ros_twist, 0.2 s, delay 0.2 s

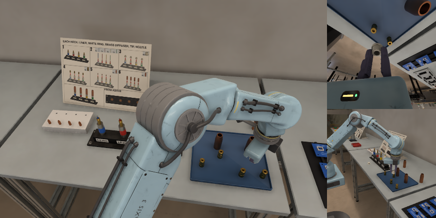R 459 -425 126, 1 0 -100, 77 -63 1, 20. Base. Camera 48 -173 717, 71 6 -70, 6 -100 -3

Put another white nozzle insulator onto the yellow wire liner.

twist: {linear: {x: 0.068, y: 0.214, z: 0.063}, angular: {x: 0.00, y: 0.00, z: -0.50}}
gripper: {position: 0.000}
cmd_vel: {linear: {x: 0.000, y: 0.000}, angular: {z: 0.00}}
